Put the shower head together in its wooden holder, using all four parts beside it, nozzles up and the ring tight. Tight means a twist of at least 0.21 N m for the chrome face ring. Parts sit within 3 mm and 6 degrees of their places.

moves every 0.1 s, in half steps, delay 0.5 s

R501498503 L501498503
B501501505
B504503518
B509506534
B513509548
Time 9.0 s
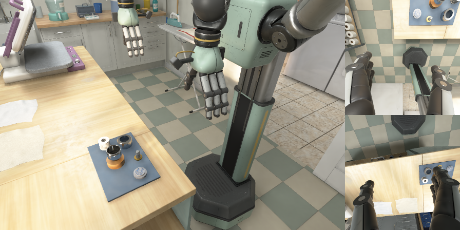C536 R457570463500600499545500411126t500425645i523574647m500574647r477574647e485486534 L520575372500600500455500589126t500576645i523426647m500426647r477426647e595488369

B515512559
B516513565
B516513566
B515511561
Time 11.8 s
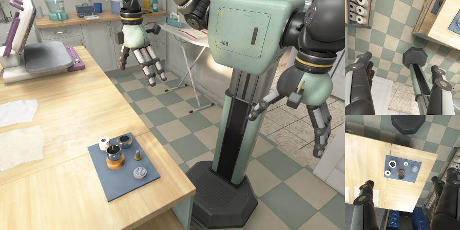C536 R473570401500600500575500433126t500424645i523597634m500574647r477597634e473486477 L564575339500600500426500567126t500576645i523426647m500426647r477426647e635488363

R500518500500498500500t500510500m500490500
R499528497t500510500m500490500
R498538495500496500500t500508500m500490500
R499544493t500507499m500489499
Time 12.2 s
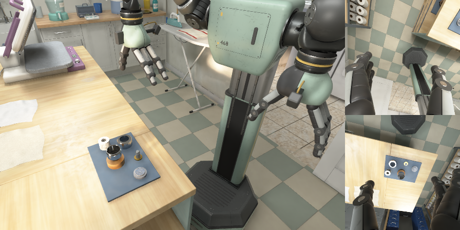C536 R473570401500600499575500433126t500426645i523602629m500572647r477602629e473486477 L564575339500600500426500567126t500576645i523426647m500426647r477426647e635488363

R497550492500496500500t500506499m500489499
R497554492500496500500t500506500m500489500
R498556490498496499500t500507500m500489496
R498560490497494501500t500508500m500489491e491528476
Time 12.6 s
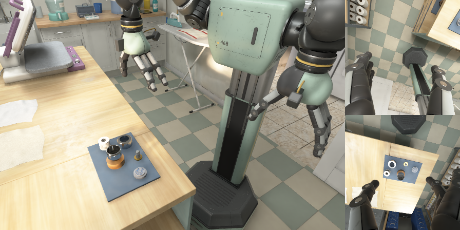C536 R472575400500600500575500434104t500438646i523602629m500560647r477602629e471488475 L564575339500600500426500567126t500576645i523426647m500426647r477426647e635488363

R497558492499494502500t500509500m500489487e495526473
R497556492500494500500t500509497m500490488e495530473
R498558490500494500500t500509494m500491493
R498558490498494499500t500509491m500490497
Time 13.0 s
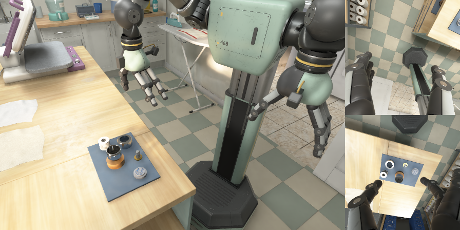C536 R472587397500600500577500437084t500444645i523602629m500546646r477602629e469494471 L564575339500600500426500567126t500576645i523426647m500426647r477426647e635488363

R498558490498494499500t500509488m500494499
R498558490500494500500t500509488m500494499e487548475
R498558490500494500500t500509492e487554475
R498558490t500508497e493546477
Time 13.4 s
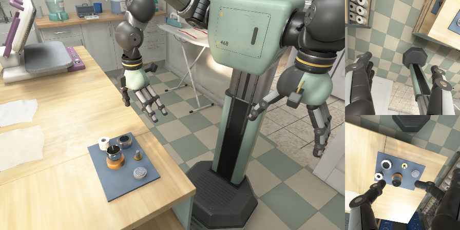C536 R471600395500600500580500440059t500454644i523602629m500531632r477602629e467500466 L564575339500600500426500567126t500576645i523426647m500426647r477426647e635488363

R497558492499496502500t500507499
R499554493499494502500t500506500m500499500
R500548496498494499500m500498499e494546484
R500544496498494499500t500506499i500497503m500492497r500497503e492548488
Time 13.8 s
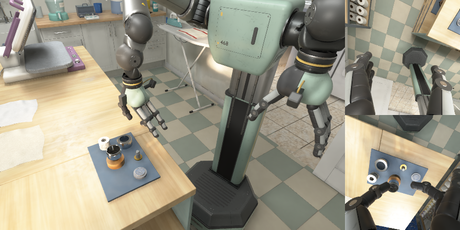C536 R471614392501600501583500444039t500467631i523602629m500523631r477602629e465509461 L564575339500600500426500567126t500576645i523426647m500426647r477426647e635488363

R497538497t500501500i500501500m500500501r500501500
R498532499499498502500t500501500m500498500
R499526502499498502500t500500501m500504502
R501518503500498500500
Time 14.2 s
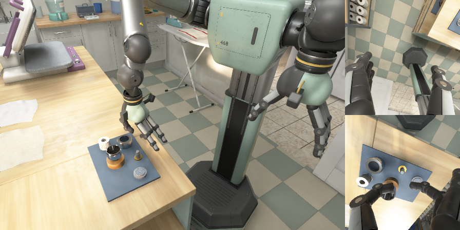C536 R470626389500600500585500447029t500474628i523602629m500522630r477602629e464518456 L564575339500600500426500567126t500576645i523426647m500426647r477426647e635488363

R501512503500498500500
R501506503m500501500
hold
hold
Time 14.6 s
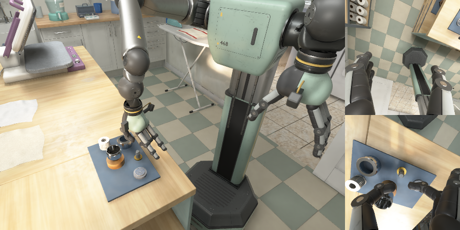C536 R470635388500600500586500449024t500477628i523602630m500519630r477602630e463525453 L564575339500600500426500567126t500576645i523426647m500426647r477426647e635488363

hold
hold
hold
R500498504
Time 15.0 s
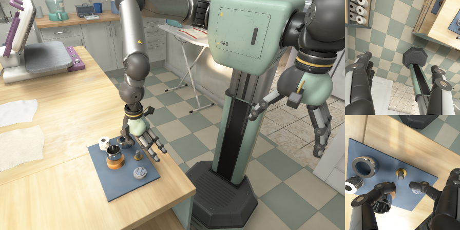C536 R470638388500600500587500450026t500477629i523601630m500521631r477601630e463528453 L564575339500600500426500567126t500576645i523426647m500426647r477426647e635488363

hold
R500498504
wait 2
R498508504t500501500m500499500
R497520503t500503499i500499500m500496499r500499500
R497530503t500502500i500501499m500499500r500501499
R498534504t500502499m500498499
R501526503t500501500m500499500
R501516503t500503500m500496500
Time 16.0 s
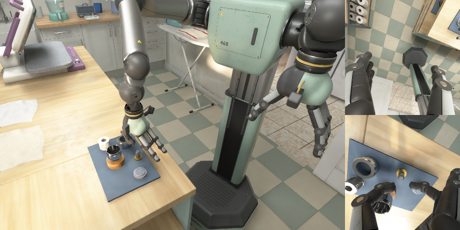C536 R470638388500600500587500450026t500477629i523601630m500521631r477601630e463527453 L564575339500600500426500567126t500576645i523426647m500426647r477426647e635488363

Rt500504501m500496501
R500500504t500504500m500496500
Rt500504500m500495500
Rt500504500m500495500
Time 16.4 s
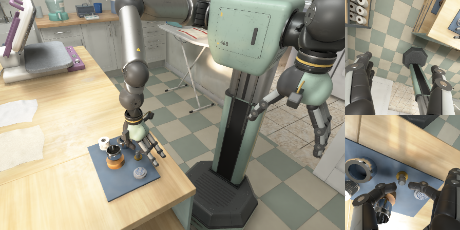C536 R469644388500600500587500450022t500479629i523600632m500519630r477600632e463532452 L564575339500600500426500567126t500576645i523426647m500426647r477426647e635488363

Rm500495500
Rt500500499m500499499
Rt500501498i500501499m500496497r500501499
Rt500503497i500496503m500494496r500496503
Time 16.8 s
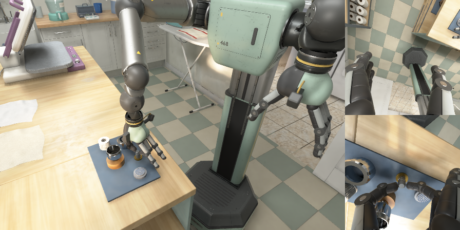C536 R469646388500600500587500450014t500483629i523600631m500515630r477600631e463533451 L564575339500600500426500567126t500576645i523426647m500426647r477426647e635488363

Ri500493505r500493505
Rt500504498i500493505m500494497r500493505
Ri500496503r500496503
R501490503
R499478502i500501499r500501499
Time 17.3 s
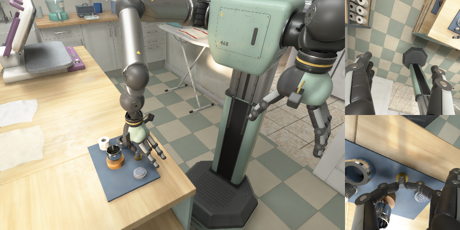C536 R469646388500600500587500450011t500483629i523598633m500512630r477598633e463533451 L564575339500600500426500567126t500576645i523426647m500426647r477426647e635488363

R497462501
R496446500
R487430499
R474420495
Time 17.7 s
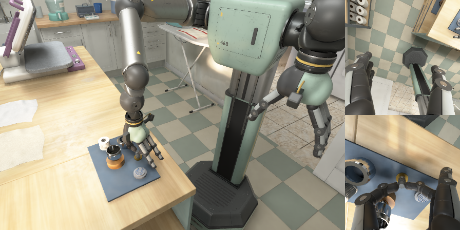C536 R469646388500600500587500450011t500483629i523588641m500512630r477588641e463533451 L564575339500600500426500567126t500576645i523426647m500426647r477426647e635488363

R451438487
R435462479
R433484478
R444498483e507528479
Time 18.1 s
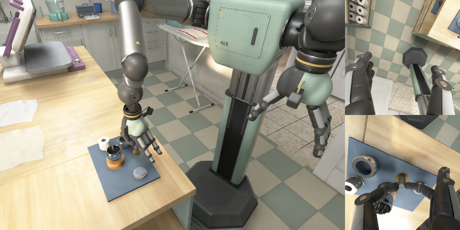C536 R468636388500600500587500450011t500483629i523585642m500512630r477585642e463529453 L564575339500600500426500567126t500576645i523426647m500426647r477426647e635488363

R465504491
R479506497
hold
hold
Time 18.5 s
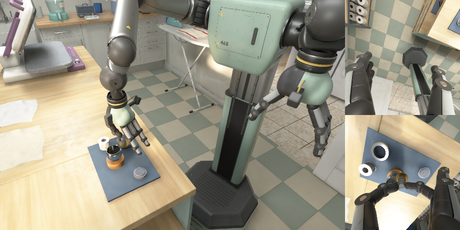C536 R457625384500600500587500450011t500483629i523585643m500512630r477585643e464523454 L564575339500600500426500567126t500576645i523426647m500426647r477426647e635488363

R501498503
hold
hold
R500504504
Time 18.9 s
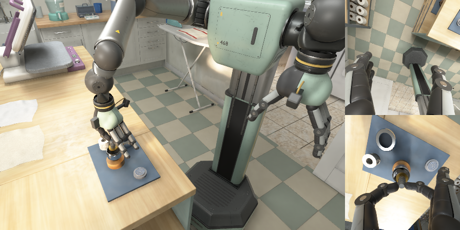C536 R449626381500600501587500450011t500483629i523585643m500512630r477585643e465527451 L564575339500600500426500567126t500576645i523426647m500426647r477426647e635488363

R499508506
R499508506
R500508504
R501510503
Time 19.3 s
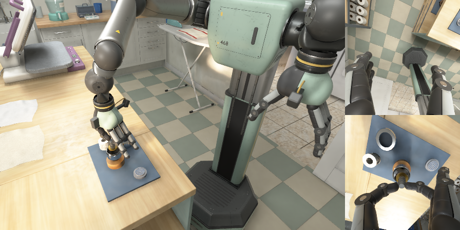C536 R449626381500600500587500450011t500483629i523585643m500512630r477585643e465527450 L564575339500600500426500567126t500576645i523426647m500426647r477426647e635488363

R501510503
R501508503
R500508504
R500508504
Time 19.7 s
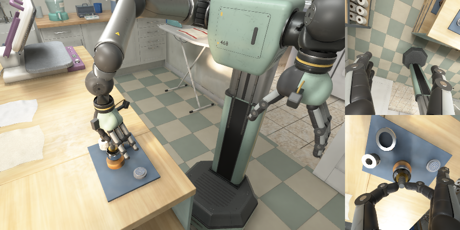C536 R449628382500600500587500450011t500483629i523585643m500512630r477585643e465528451 L564575339500600500426500567126t500576645i523426647m500426647r477426647e635488363

R500508504
R501508503
R501510503
R500510504
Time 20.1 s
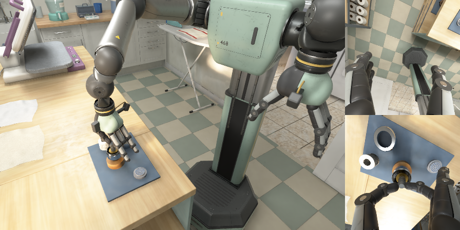C536 R449630382500600500587500450011t500483629i523585643m500512630r477585643e465529450 L564575339500600500426500567126t500576645i523426647m500426647r477426647e635488363

R500508504
R501508503
R501508503
R501508503
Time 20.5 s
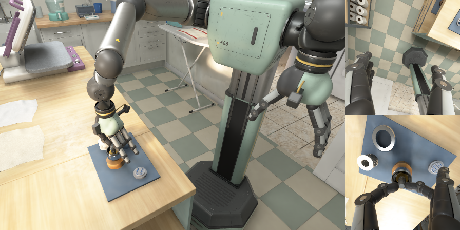C536 R449632382500600500587500450011t500483629i523585643m500512630r477585643e465531450 L564575339500600500426500567126t500576645i523426647m500426647r477426647e635488363

R501508503
hold
R500502504
hold
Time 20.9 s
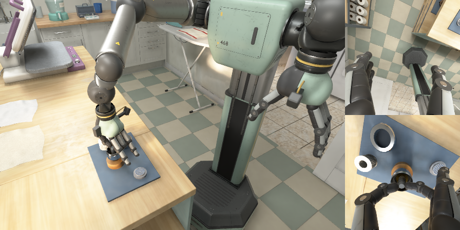C536 R449635382500600500587500450011t500483629i523585643m500512630r477585643e464532449 L564575339500600500426500567126t500576645i523426647m500426647r477426647e635488363

hold
R501498503
hold
hold
